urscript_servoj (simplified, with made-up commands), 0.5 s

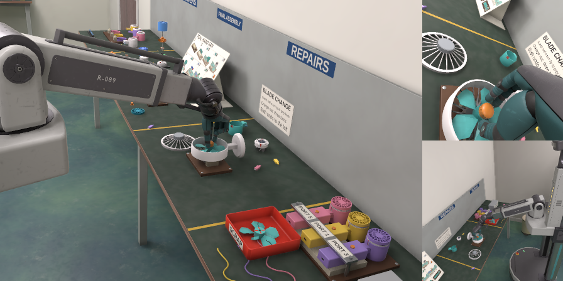R joints -2 72 75 27 -43 -48, 659 89 89, 0 -2 -100, 82 57 -1, 30, tips 14 25 122, 24 69 123, 7 70 123, -8 31 79, -18 32 70. Torso joints 698. Base. Camera -156 -884 712, 58 69 -44, 78 -62 7
servoj([-0.0319, 1.2566, 0.075, 0.4696, -0.7558, -0.8441])
rq_move(174)
set_thumb([0.014, 0.025, 0.122])
set_index([0.024, 0.069, 0.123])
set_middle([0.007, 0.070, 0.123])
set_ring([-0.008, 0.031, 0.079])
set_little([-0.018, 0.032, 0.070])
set_torso([0.698])
set_base([0.000, 0.000, 0.0000])

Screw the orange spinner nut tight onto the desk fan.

servoj([0.0313, 1.3032, 0.177, 0.6468, -1.4201, -1.8255])
rq_move(175)
set_thumb([0.015, 0.025, 0.122])
set_ring([-0.008, 0.031, 0.078])
set_little([-0.018, 0.033, 0.071])
set_base([0.000, 0.000, 0.0001])
